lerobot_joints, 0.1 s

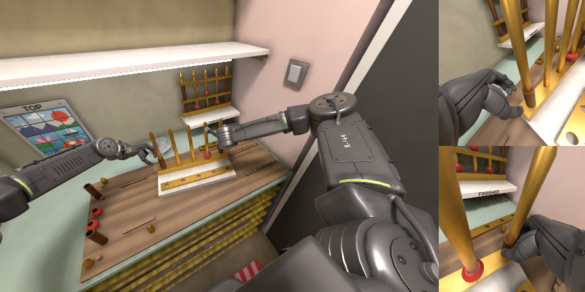R joints 103 51 -125 105 43 -67 143, 592 -290 121, 38 21 -90, 48 -88 0, 19, tips 14 23 105, 20 54 105, 5 54 105, -8 36 47, -18 35 43. L joints 87 21 -106 60 121 -33 1, 652 15 118, -19 -37 -91, -87 50 -2, 33, tips 13 -16 104, 20 -62 105, 6 -62 105, -8 -34 55, -18 -33 50. Torso joints 735. Base. Camera 130 -40 592, 66 -34 -67, -46 -89 0
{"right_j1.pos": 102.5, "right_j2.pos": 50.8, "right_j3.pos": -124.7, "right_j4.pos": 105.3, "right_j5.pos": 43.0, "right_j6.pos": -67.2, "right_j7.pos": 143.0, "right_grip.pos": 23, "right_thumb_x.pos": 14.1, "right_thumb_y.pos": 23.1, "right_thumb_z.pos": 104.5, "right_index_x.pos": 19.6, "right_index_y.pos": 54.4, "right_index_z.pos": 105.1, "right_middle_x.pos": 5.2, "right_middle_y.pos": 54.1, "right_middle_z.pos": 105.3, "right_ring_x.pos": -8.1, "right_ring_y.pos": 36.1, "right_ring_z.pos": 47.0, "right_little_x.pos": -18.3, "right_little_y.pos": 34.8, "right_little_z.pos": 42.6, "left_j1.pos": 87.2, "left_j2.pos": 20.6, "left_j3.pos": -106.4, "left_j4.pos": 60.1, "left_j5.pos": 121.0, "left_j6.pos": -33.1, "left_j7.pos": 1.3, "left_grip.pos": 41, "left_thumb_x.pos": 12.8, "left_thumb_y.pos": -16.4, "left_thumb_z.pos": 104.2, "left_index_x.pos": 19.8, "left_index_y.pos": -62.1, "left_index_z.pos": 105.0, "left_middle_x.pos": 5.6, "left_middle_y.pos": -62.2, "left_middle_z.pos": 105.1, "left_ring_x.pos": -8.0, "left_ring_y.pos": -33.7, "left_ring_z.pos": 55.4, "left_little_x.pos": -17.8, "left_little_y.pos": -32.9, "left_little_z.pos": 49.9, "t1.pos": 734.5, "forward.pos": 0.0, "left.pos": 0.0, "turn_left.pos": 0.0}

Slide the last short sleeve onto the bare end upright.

{"right_j1.pos": 99.8, "right_j2.pos": 50.7, "right_j3.pos": -123.7, "right_j4.pos": 104.4, "right_j5.pos": 41.1, "right_j6.pos": -66.7, "right_j7.pos": 143.8, "right_grip.pos": 5, "right_thumb_x.pos": 15.0, "right_thumb_y.pos": 37.1, "right_thumb_z.pos": 100.5, "right_index_x.pos": 19.0, "right_index_y.pos": 50.1, "right_index_z.pos": 104.0, "right_middle_x.pos": 5.3, "right_middle_y.pos": 45.8, "right_middle_z.pos": 102.5, "right_ring_x.pos": -8.2, "right_ring_y.pos": 36.2, "right_ring_z.pos": 46.8, "right_little_x.pos": -17.9, "right_little_y.pos": 34.4, "right_little_z.pos": 43.0, "left_j1.pos": 87.2, "left_j2.pos": 20.6, "left_j3.pos": -106.4, "left_j4.pos": 60.0, "left_j5.pos": 121.0, "left_j6.pos": -33.2, "left_j7.pos": 1.3, "left_grip.pos": 41, "left_thumb_x.pos": 12.9, "left_thumb_y.pos": -17.1, "left_thumb_z.pos": 104.2, "left_index_x.pos": 19.8, "left_index_y.pos": -61.8, "left_index_z.pos": 105.0, "left_middle_x.pos": 5.5, "left_middle_y.pos": -62.3, "left_middle_z.pos": 105.0, "left_ring_x.pos": -8.0, "left_ring_y.pos": -33.7, "left_ring_z.pos": 54.9, "left_little_x.pos": -17.4, "left_little_y.pos": -33.0, "left_little_z.pos": 50.1, "t1.pos": 734.6, "forward.pos": 0.0, "left.pos": 0.0, "turn_left.pos": 0.0}
